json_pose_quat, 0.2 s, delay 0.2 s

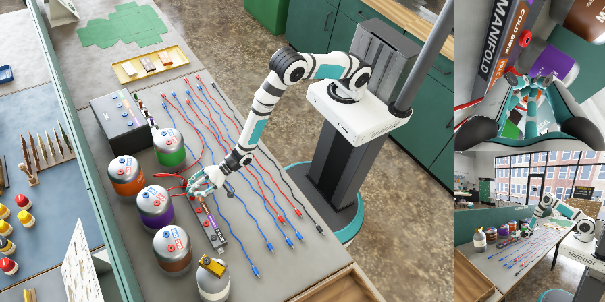R 769 7 80, 90 0 -43, 39 -43 82, 12, tips 0 -6 144, 6 4 143, 12 13 150, -5 18 149, -12 9 143. Base. Camera 1008 745 1285, -30 -56 -78, -88 48 0
{"arm": {"position": [0.769, 0.007, 0.080], "rotation": [0.286, 0.713, 0.453, 0.452], "gripper": 0.012, "thumb": [0.000, -0.006, 0.144], "index": [0.006, 0.004, 0.143], "middle": [0.012, 0.013, 0.150], "ring": [-0.005, 0.018, 0.149], "little": [-0.012, 0.009, 0.143]}, "base": [0.000, 0.000, 0.000]}

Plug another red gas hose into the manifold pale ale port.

{"arm": {"position": [0.769, 0.005, 0.073], "rotation": [0.280, 0.719, 0.457, 0.442], "gripper": 0.000, "thumb": [0.000, -0.008, 0.145], "index": [0.007, -0.002, 0.145], "middle": [0.004, 0.006, 0.144], "ring": [-0.005, 0.005, 0.145], "little": [-0.010, -0.003, 0.145]}}
